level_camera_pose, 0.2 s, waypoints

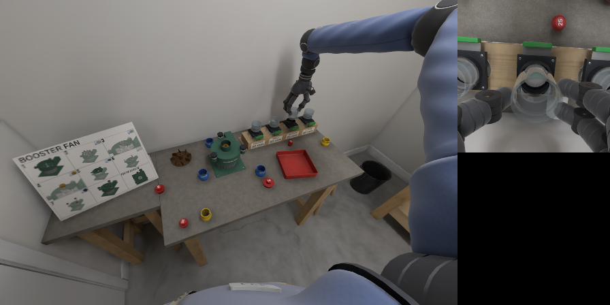R 381 554 865, -1 100 0, -94 -1 -35, 47, tips 0 -34 176, 15 36 178, -15 35 178. Base. Camera 1536, 0 73 69, 100 0 0
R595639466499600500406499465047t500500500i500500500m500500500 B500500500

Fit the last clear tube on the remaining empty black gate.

R595640466499600500406499465032t500518495i500484496m500485497
